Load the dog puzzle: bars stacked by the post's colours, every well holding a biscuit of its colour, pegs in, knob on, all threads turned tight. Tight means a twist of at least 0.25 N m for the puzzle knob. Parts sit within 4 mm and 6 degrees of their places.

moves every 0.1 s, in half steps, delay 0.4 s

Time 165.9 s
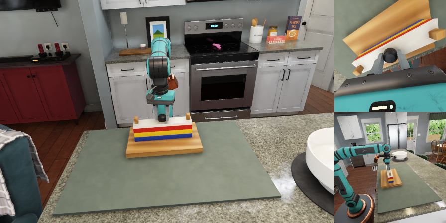C529 R483619452500600500402500520037

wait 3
R499498502500546500500
R499498502500592500500
R499498502500634500500
R499498502500650500500
R499498502500654500500
R499498502500656500500
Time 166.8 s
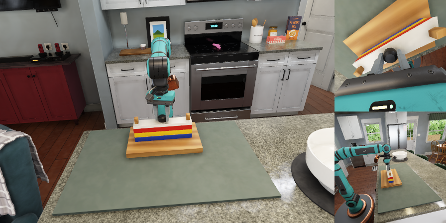C529 R483619452500600500407500537037

R499498502500656500500
R499498502500658500500
R501498503500658500500
R501498503500658500500
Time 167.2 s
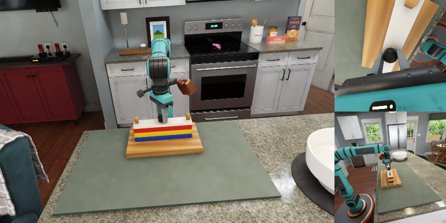C529 R483619452500600500461500592037

R501498503500658500500
R501498503500658500500
R501498503500658500500
R501498503500658500500
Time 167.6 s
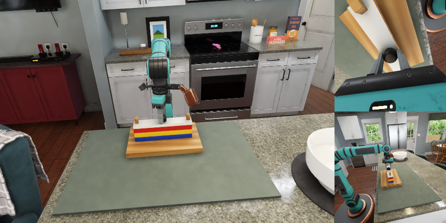C529 R483619452500600500542500591037

R501498503500658500500
R501498503500656500500
R501498503500656500500
R501498503500658500500
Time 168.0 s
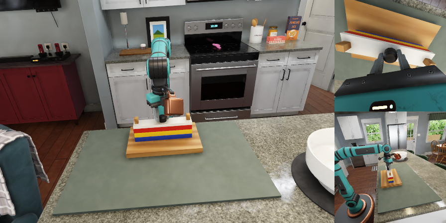C529 R483619452500600500595500530037

R501498503500658500500
R501498503500658500500
R501498503500658500500
R501498503500658500500
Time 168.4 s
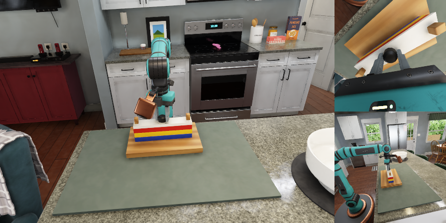C529 R483619452500600500587500451037

R501498503500658500500
R501498503500658500500
R501498503500658500500
R499498502500658500500
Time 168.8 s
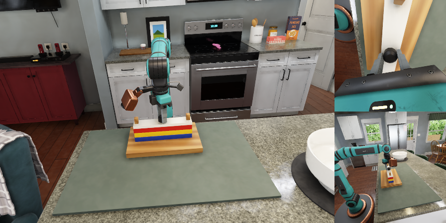C529 R483619452500600500522500402037

R499498502500658500500
R499498502500650500500
R499498502500612500500
hold
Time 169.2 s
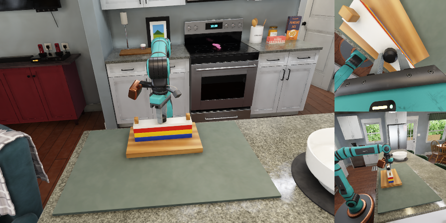C529 R483620452500600500442500418037

R501498503500530500500
hold
hold
hold
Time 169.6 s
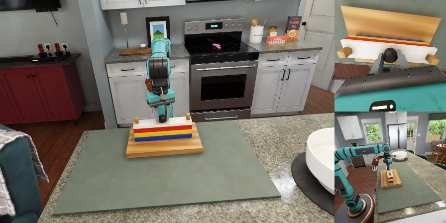C529 R483620452500600500404500470037

hold
R501498503500502500512
hold
hold
hold
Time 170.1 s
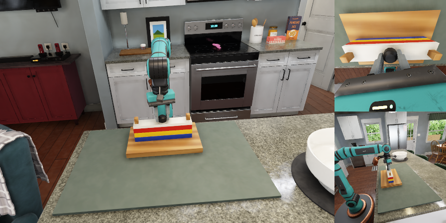C529 R483620452500600500403500475037

R499498502500492500500
R499498502500454500500
R499498502500408500500
R499498502500372500500
R501498503500352500500
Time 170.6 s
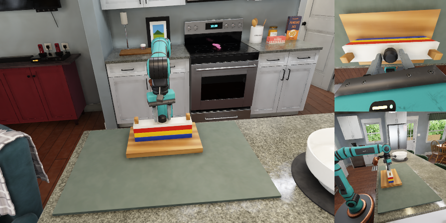C529 R483620452500600500403500476049

R501498503500346500500
R501498503500342500500
R499498502500342500500
R499498502500342500500
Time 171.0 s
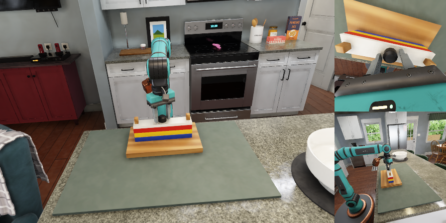C529 R483620452500600500423500436049

R499496502498342499500
R501496503498342499500
R501496503498342499500
R501498503497342501500
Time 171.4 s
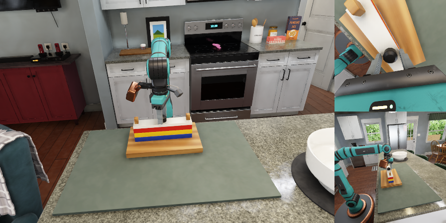C529 R483620452500600501495501400049

R499498502498342499500
R499498502498342499500
R499498502500342500500
R501498503500344500500
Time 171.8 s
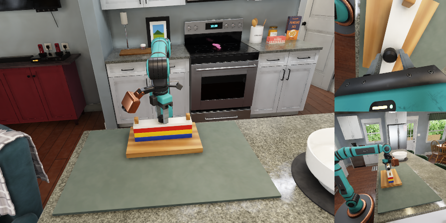C529 R483619452500600501571500429049

R501498503500344500500
R501498503498342499500
R499498502498342499500
R499498502500342500500
